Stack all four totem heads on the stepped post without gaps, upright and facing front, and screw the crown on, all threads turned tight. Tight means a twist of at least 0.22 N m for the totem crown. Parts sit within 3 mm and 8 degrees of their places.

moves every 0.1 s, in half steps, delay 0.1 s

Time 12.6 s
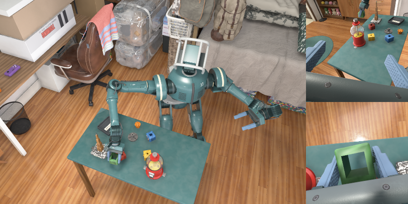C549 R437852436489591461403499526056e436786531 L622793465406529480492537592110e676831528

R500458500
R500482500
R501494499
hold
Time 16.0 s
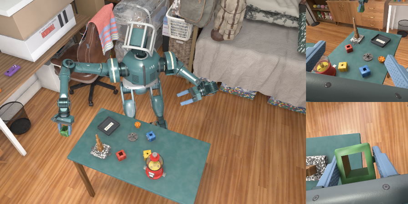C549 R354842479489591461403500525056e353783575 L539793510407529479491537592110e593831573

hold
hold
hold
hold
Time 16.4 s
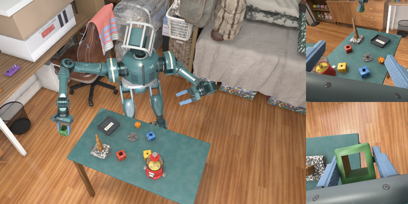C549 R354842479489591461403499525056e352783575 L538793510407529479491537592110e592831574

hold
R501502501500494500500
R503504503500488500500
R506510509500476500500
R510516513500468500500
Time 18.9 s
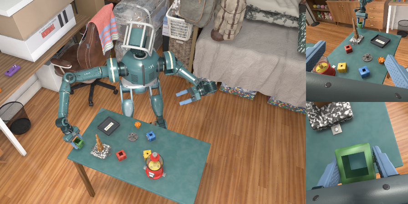C549 R372877478537591482457500410056e356799557 L538793511407529479491537592110e592831574

R501542499e516506473
R499530501500500500500e510504485
R499520499e509502489
R499510501
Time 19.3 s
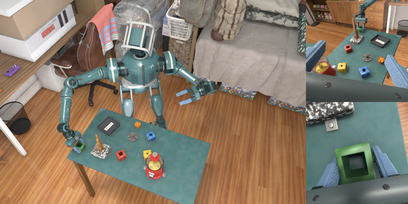C549 R372887478538591484463499407056e360800551 L538793511407529479491537592110e592831574

hold
hold
hold
R499506501
R499504501499500501510
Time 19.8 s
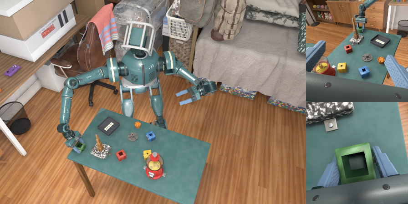C549 R372887478538591485463500407056e360800550 L538793511407529479491537592110e592831574

hold
R500502500500500500500
hold
R500498500
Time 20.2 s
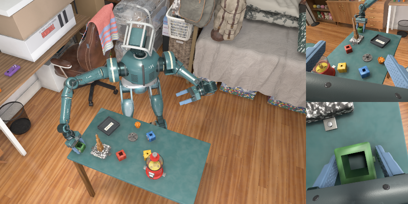C549 R372887478538591484463499407066e360800551 L538793511407529479491537592110e592831574

R499498501499500496500
R499496501496500487500
R500496500492500477500e491514511
R500496500489500469500e499512501
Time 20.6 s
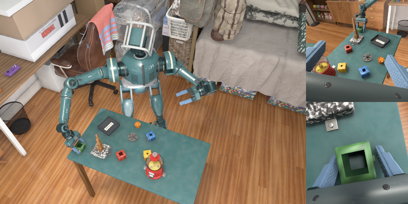C549 R372887478543588483464500407066e359802552 L538793511407529479491537592110e592831574

R500496500489500469500e510504485
R499498501490500473500e530488465
R499496499492500483500e537482458
R497494494493502490500
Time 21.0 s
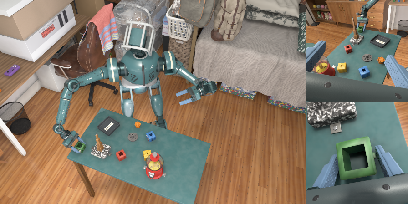C549 R372887479560576477464501407066e362802549 L538793511407529479491537592110e592831574

R499496496e509498492
Re503500497
hold
hold
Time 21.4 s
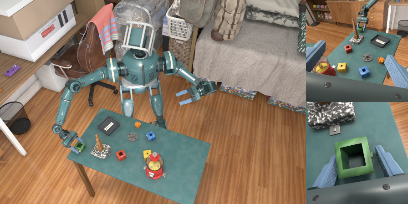C549 R372886478562574475463500407066e365801545 L538793511407529479491537592110e592831574

R500500500500500500479
hold
hold
hold
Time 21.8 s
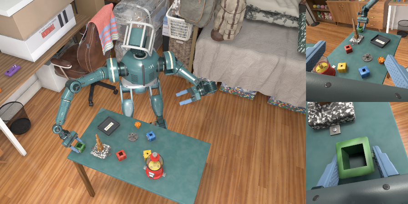C549 R372886478562574475463500407056e365801546 L538793511407529479491537592110e592831574

hold
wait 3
R500486500
R499468501
R499442501499498501500
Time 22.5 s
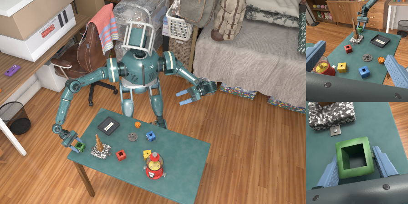C549 R372884478562574475463500407056e365800546 L538793511407529479491537592110e592831574

R500424503500496500500
R501406507500490500500e506444517
R503396514500482500500e508444517
R507392521501478501500e510444518
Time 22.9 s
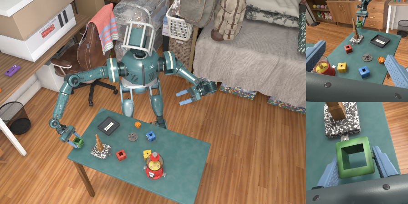C549 R372868479563574478468499405056e364791550 L538793511407529479491537592110e592831574

R510394524501478501500e513444521
R515396524500486503500e511440528
R521396524e512434538
R527398521501508501500e517428548
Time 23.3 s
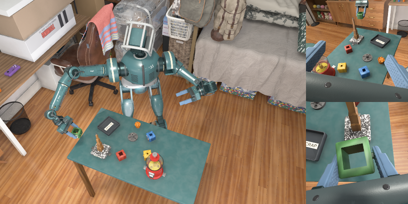C549 R374846483564575486479499402056e366779555 L538793511407529479491537592110e592831574

R534402514503518503500e515432555
R549420502503522506500e510446555
R561442490503522506500e505464542
R555472485501514504500e500486520
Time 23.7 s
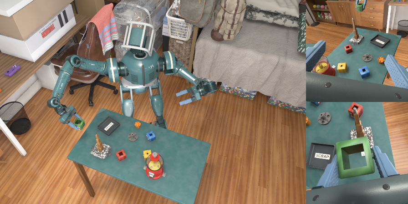C549 R383828485560577479468499405056e369765565 L538793511407529479491537592110e592831574

R540496486e494504506
R518504490e493508499
hold
R500500500
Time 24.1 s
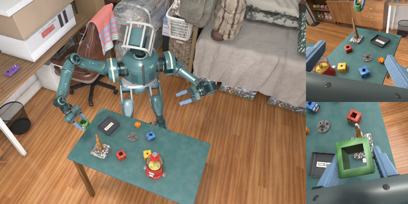C549 R390826483558578477464499407056e368764568 L538793511407529479491537592110e592831574

hold
R501500499
R510500496
R523502489499500499500
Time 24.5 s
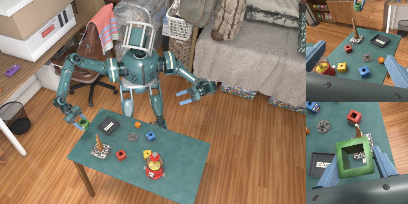C549 R390826483558578477464499407056e368764568 L538793511407529479491537592110e592831574

R541506479499500496500
R555508471499500493500e507510476
R562508466499500493500e504516473
R561508468497500494500
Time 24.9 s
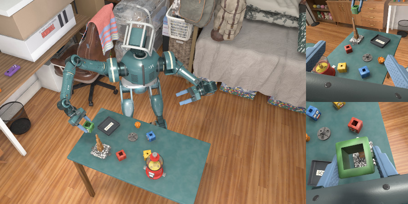C549 R399827478560576476464500407056e370765564 L538793511407529479491537592110e592831574

R548506475499500496500
R534504483499500496500
R518504490
R510508496
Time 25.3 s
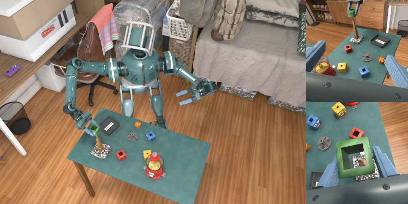C549 R408828474562574475464500407056e372766559 L538793511407529479491537592110e592831574

R506518497
R501530499
R497546500
R497560500
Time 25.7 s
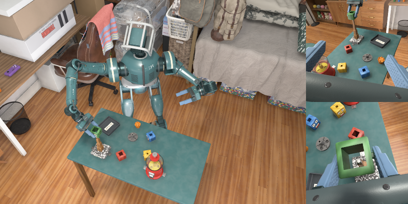C549 R409833473563574475464500407056e372768558 L538793511407529479491537592110e592831574

R500574500
R500582500
R500586500
R499584501
